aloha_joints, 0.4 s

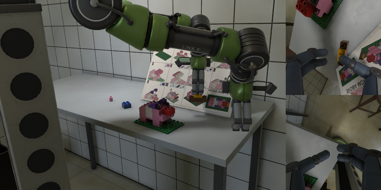R joints 29 -14 90 42 -72 91, 367 -297 816, 0 0 -100, -66 -75 0, 14, tips 0 -16 129, 12 15 130, -12 15 130. L joints -36 15 63 -23 -77 -92, 452 -51 832, -21 -21 -96, 65 70 -30, 23, tips 0 20 131, 12 -19 132, -12 -20 132. Torso joints 786. Base. Camera -187 -724 1138, 49 81 -31, 85 -53 -6
[-0.636, 0.266, 1.092, -0.408, -1.337, -1.604, 0.18, 0.000, 0.020, 0.131, 0.012, -0.019, 0.132, -0.012, -0.020, 0.132, 0.498, -0.240, 1.579, 0.726, -1.253, 1.588, 0.11, 0.000, -0.016, 0.129, 0.012, 0.015, 0.130, -0.012, 0.015, 0.130, 0.786, 0.000, 0.000, 0.000]

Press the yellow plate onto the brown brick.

[-0.636, 0.266, 1.092, -0.408, -1.337, -1.604, 0.99, 0.000, 0.074, 0.146, 0.012, -0.070, 0.148, -0.012, -0.070, 0.148, 0.498, -0.240, 1.579, 0.726, -1.253, 1.588, 0.11, 0.000, -0.016, 0.129, 0.012, 0.015, 0.131, -0.012, 0.015, 0.130, 0.786, 0.000, 0.000, 0.000]
